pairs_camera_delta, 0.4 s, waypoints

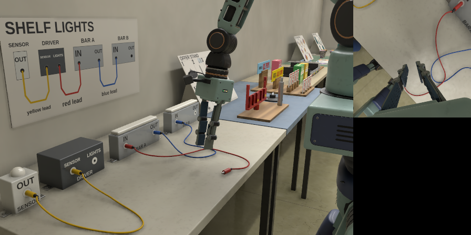R 82 65 993, -15 97 18, -53 -23 81, 28. Base. Camera 1200, 0 -96 -27

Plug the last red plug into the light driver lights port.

position x=+62 y=+43 z=-9 rotation rx=-0.3 ry=-15.0 rz=-4.7 | base forward=+0 left=+0 turn_left=+0.0
